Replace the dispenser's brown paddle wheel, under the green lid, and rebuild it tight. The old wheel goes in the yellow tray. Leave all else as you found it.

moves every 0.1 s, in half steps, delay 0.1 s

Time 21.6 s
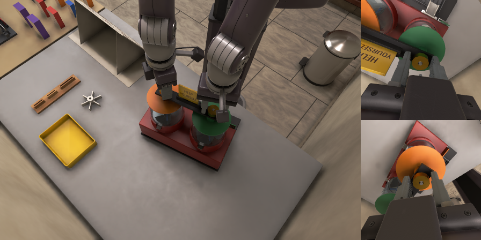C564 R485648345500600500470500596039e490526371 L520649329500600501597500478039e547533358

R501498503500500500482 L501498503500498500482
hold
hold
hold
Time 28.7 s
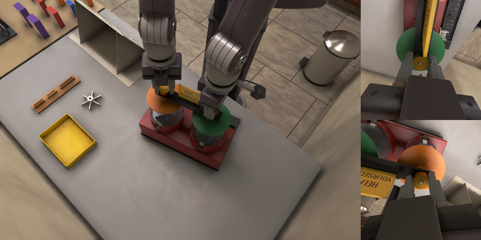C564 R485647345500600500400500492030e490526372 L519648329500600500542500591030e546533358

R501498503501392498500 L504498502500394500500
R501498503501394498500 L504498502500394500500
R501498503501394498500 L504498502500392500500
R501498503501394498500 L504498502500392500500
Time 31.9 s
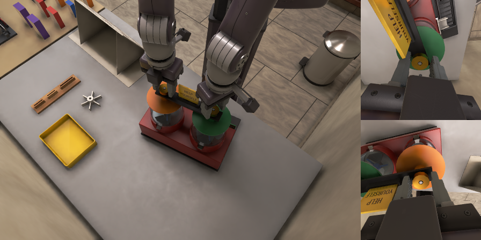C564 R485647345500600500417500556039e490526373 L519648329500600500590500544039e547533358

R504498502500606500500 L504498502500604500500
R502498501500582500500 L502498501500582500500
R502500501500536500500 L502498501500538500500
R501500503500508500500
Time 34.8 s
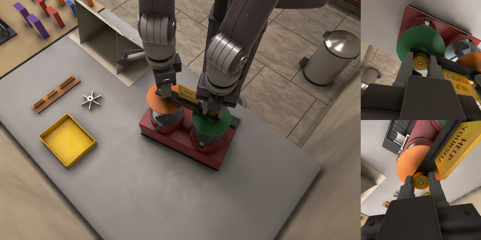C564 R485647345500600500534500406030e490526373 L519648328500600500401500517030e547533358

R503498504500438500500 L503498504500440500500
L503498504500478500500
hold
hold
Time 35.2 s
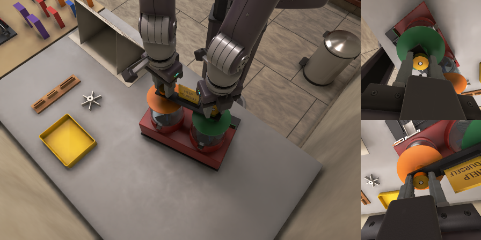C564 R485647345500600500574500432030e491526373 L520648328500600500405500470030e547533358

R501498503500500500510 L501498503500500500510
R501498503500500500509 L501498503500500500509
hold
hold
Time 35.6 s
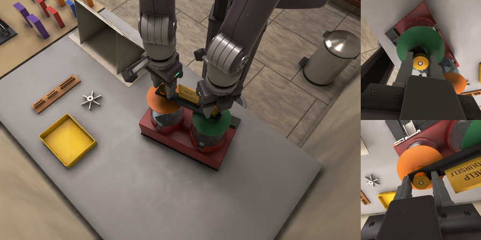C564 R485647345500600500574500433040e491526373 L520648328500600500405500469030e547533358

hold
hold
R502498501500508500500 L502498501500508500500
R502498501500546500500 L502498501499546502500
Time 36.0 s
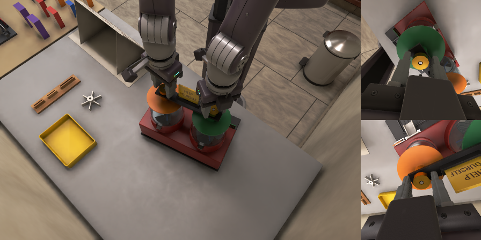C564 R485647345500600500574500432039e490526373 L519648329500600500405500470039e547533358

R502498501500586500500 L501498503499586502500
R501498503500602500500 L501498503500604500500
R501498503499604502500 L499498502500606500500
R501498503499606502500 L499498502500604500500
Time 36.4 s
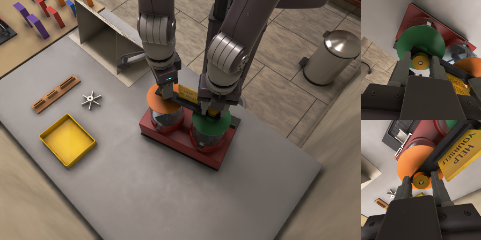C564 R485647345500600500528500404039e490526373 L519648329500600500403500524039e547533358

R504498502500606500500 L501500503498604499500
R504498502502606501500 L501500503498606499500
R501498503502604501500 L500498504500606500500
R501500503500606500500 L502498505500606500500
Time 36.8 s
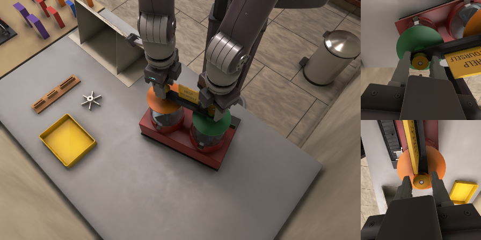C564 R485647345500600500441500419039e490526373 L519648329500600500459500591039e547533358

R501500503499606502500 L503498504500606500500
R501498503501604503500 L501498503500604500500
R502498501500606500500 L503498504500604500500
R502498501500606500500 L503498504500606500500
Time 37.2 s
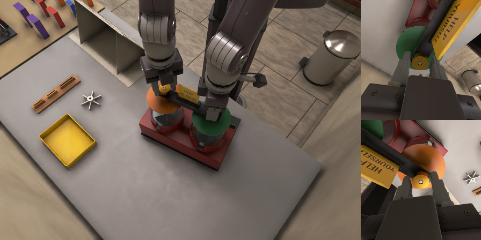C564 R485647346500600500403500477039e490526373 L519648329500600500529500596039e547533358

R502498501500606500500 L504498502500606500500
R504498502500604500500 L504498502499606502500
R503498504502604501500 L504498502499606502500
R501498503501606503500 L504498502500604500500
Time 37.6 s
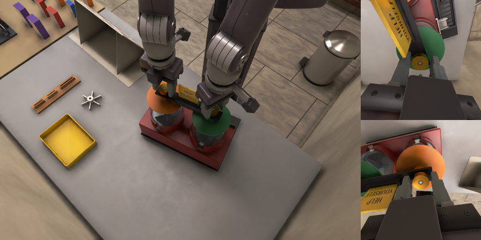C564 R485647345500600500417500555039e490526373 L519648329500600500590500544039e547533358

R502498501499600502500 L504498502498598499500
R502498501500562500500 L502498501500562500500
L501498503500520500500
hold
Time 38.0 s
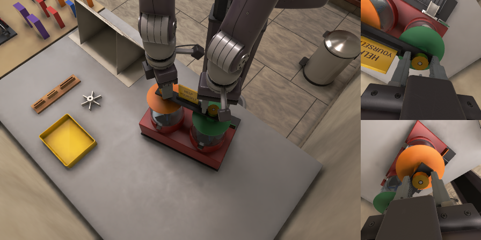C564 R485647345500600500469500595039e490526373 L520648329500600500598500479039e547533358

hold
hold
R504498502500500500482 L502498501500500500482
hold
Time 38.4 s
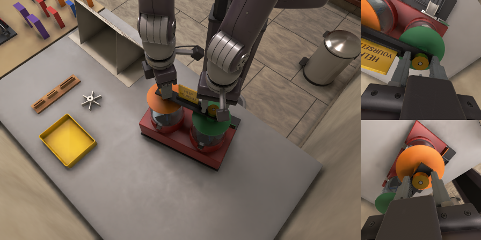C564 R485647345500600500470500595038e490526373 L520648330500600500598500478038e547533359

hold
hold
R501498503500476500500 L502498501499474502500
R501498503498432499500 L502498501499432502500
R501498503498402499500 L502498501500404500500
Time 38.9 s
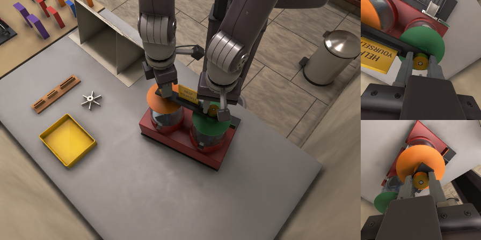C564 R485647345500600500463500593030e490526373 L519648329500600500599500486030e547533359

R501498503500394500500 L502498501500394500500
R501498503500392500500 L502498501500392500500
R501498503498394499500 L502498501500394500500
R501498503499394497500 L502498501500392500500
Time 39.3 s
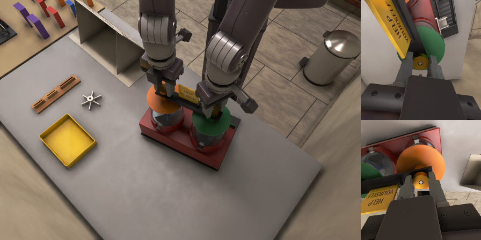C564 R485647345500600500405500531030e491526373 L519648329500600500575500567030e547533359

R501498503501394498500 L502498501500394500500
R501498503500394500500 L502498501500394500500
R501498503501394498500 L504498502500392500500
R501498503501394498500e497498492 L504498502500394500500e503500499
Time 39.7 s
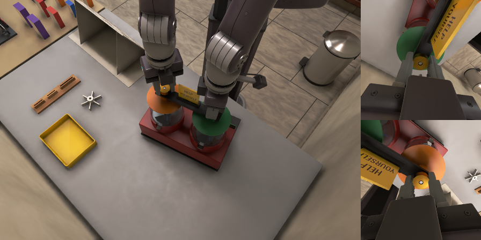C564 R485647345500600500408500461030e491526373 L519648329500600500513500599030e547533358

R501498503501394498500 L504498502500394500500
R501498503501394498500 L504498502500394500500
R501498503501394498500 L504498502500396500500
R503498504501394498500 L504498502500394500500
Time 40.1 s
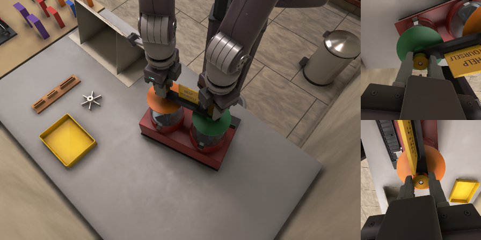C564 R485647345500600500465500406030e490525373 L519648329500600500436500577030e547533358

R503498504501396498500 L504498505500394500500
R503498504501394498500 L504498505500394500500
R503498504501394498500 L504498505500396500500
R503498504500418500500 L503498504500420500500
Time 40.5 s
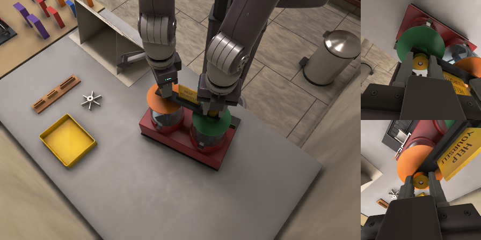C564 R485647345500600500544500410030e490525373 L519648328500600500400500506030e547533358

R503498504500462500500 L503498504500462500500
R503498504501492498510 L503498504500490500510
R503498504500500500509 L503498504500500500509
L501498503
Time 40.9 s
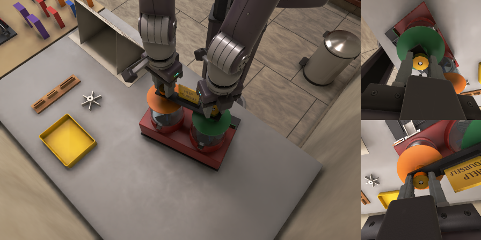C564 R485647345500600500574500433036e490525373 L520648328500600500405500469040e547533358

hold
R500498500500526500500 L500498500500524500500
R500498500500568500500 L500498500500568500500
R502498501500596500500 L499500502500598500500
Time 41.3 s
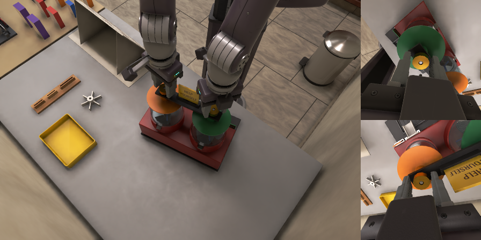C564 R485647345500600500568501427039e490526373 L520648329500600500403500477039e547533358

R501498503500606500500 L500500504500606500500
R501498503499606502500 L501498503500604500500
R501498503499606502500 L501498503500604500500
R504498502500604500500 L501498503500604500500
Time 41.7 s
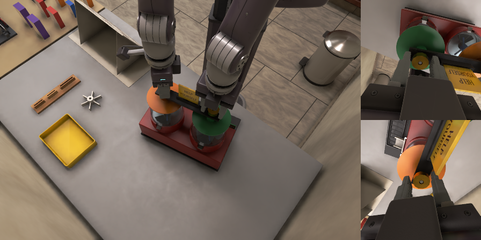C564 R485647345500600500488500401039e490525373 L519648329500600500420500560039e547533358

R502498501502606501500 L501498503500606500500
R501498503502604501500 L501498503500604500500
R501500503500604500500 L503498504499606502500
R501500503499606502500 L502498505499606502500
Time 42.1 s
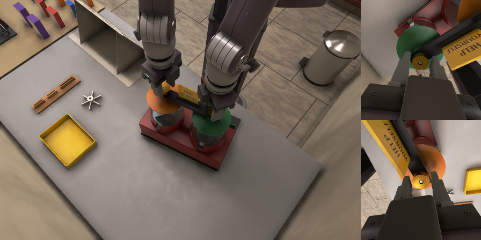C564 R485647345500600500426500433039e490525373 L519648329500600500478500598039e547533358

R504498502501606503500 L503498504498606499500
R504498502500606500500 L503498504498606499500
R502498501500606500500 L503498504500606500500
R501498503500606500500 L502498501500606500500
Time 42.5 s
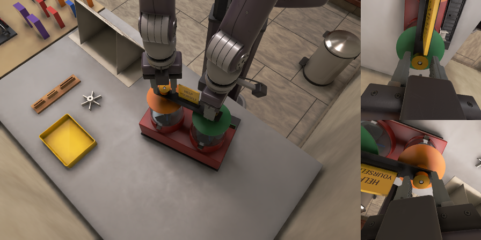C564 R485647345500600500400500508039e490526373 L519648329500600500557500582039e547533359

R501498503500606500500 L502498501500606500500
R501498503500606500500 L504498502500606500500
R502498501501606503500 L504498502500606500500
R502498501501582503500 L504498502500582500500
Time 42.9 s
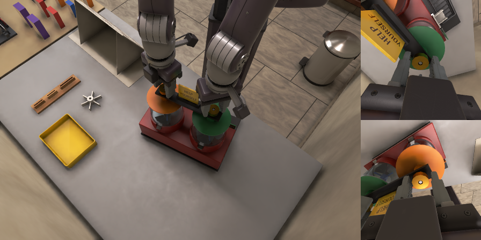C564 R485647345500600500437500578039e490525373 L519648329500600500599500516039e547533359

R504498502500538500500 L504498502499538502500
hold
L501500503
hold
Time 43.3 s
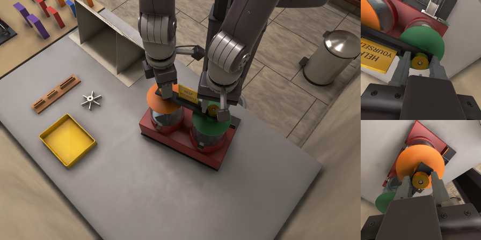C564 R485647345500600500470500596039e490525373 L520648329500600500598500478039e547533359

R501498503500500500482 L501498503500500500482
hold
L502498501
hold
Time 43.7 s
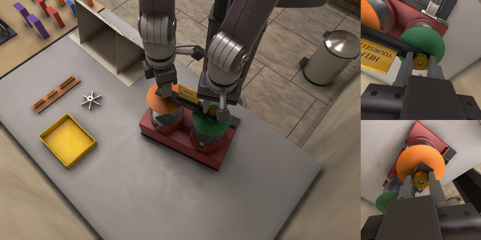C564 R485647345500600500470500596030e490525373 L519648329500600500598500478030e547533359

R501498503500474500500 L502498501500474500500
R501498503500432500500 L502498501500432500500
R500498504500402500500 L499496502500402500500
R500498504500394500500 L500496500500394500500
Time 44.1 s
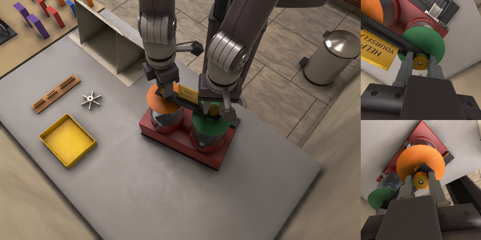C564 R485647345500600500448500586030e490525373 L519648329500600500600500502030e547533359

R500496504501394498500 L500496500500394500500
R500496504501392498500 L500496500500394500500
R501496503499392497500 L502496501500394500500
R501496503499394497500 L502494501500394500500
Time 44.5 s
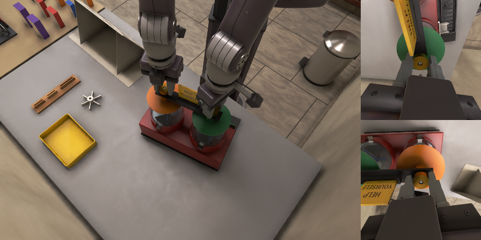C564 R485647345500600500402500522030e490525373 L519648329500600500567500574030e547533359

R501496503500392500500 L502494501500392500500
R501494503500392500500 L502494501500392500500
R501494503501394498500 L502494501500394500500
R501494503501392498500 L502492501500394500500
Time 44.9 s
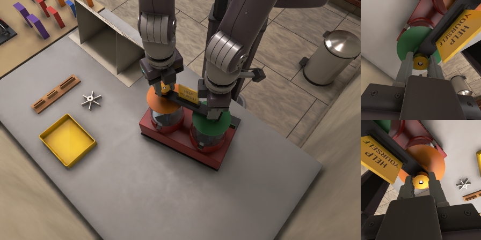C564 R485647345500600500424500435030e490525373 L519648329500600500481500598030e547533359

R501494503499394497500 L502492501500394500500
R501494503499394497500 L502492501500392500500
R501492503500396500500 L504492502500396500500
R501492503500394500500 L504492502499394502500
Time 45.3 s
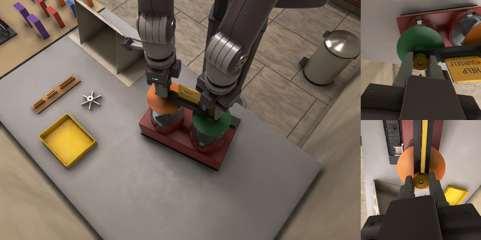C564 R485647345501600500484500401030e490525373 L519648328500600500422500562030e547533359

R501492503498394499500 L504490502499396502500
R501492503498394499500 L504490502500396500500
R501492503500420500500 L503492504500418500500
R501498503500462500500 L503500504500460500500
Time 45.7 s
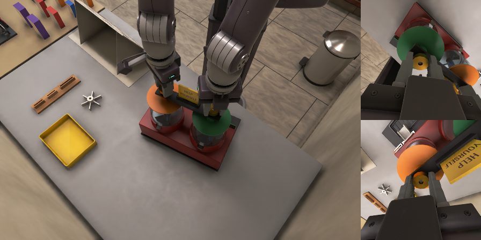C564 R485646345500600500561500421030e490525374 L519647328500600500401500486030e547532359

R502500501500490500500 L502500501
hold
hold
R501482503 L501484503
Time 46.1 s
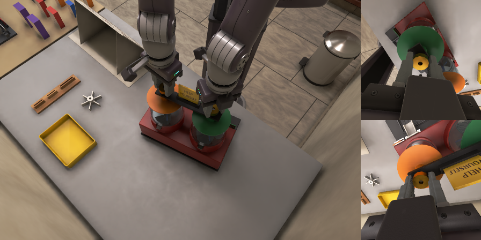C564 R485646345500600500574500433030e490525373 L519647328501600500405501469030e547533358

R501468503 L504470502
R497454505500506500500e501474532 L513454497499504502500
R488452505500512500500e496474534 L525452490500508500500
R477476510500520500500e486488518 L549482480501514498500
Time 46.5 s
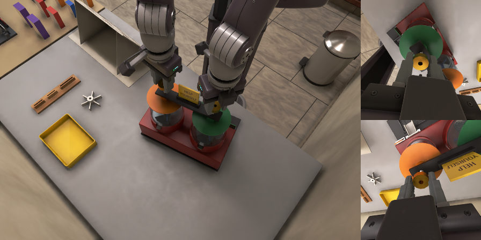C564 R484640345500600500573500431030e491521378 L520641328500600500405500470030e550528360

R464508513500530500500e476506499 L568518468500520500500
R457530514502536501500e470522489 L576546461500526500500
R456534511502536501500e467524485 L576560461498528499500
R454534515499536502500 L569568466498530499500
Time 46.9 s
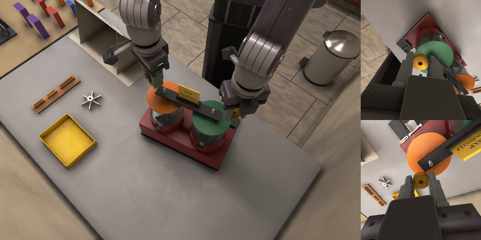C564 R477640348501600500557500418030e486521379 L534643321500600500401500485030e557529355

R455534517499538502500 L561574473498532499500
R457538518499538502500 L546580481498534499500
R460544517499536502500 L534584486498536499500
R464556513499536502500 L528586490498538499500
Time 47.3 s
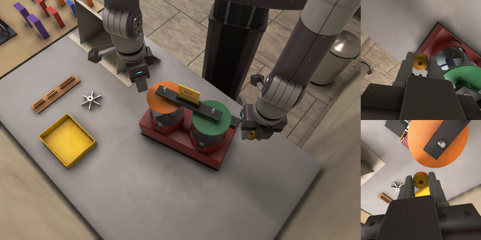C564 R466649351501600500531500405030e477527377 L546660314500600501400500509030e561541345

R471566512502538501500 L526586489497538501500
R474572511502538501500 L524586488499538502500
R475574510499536502500 L526586489500536500500
R477576510499538502500 L527586491498538499500
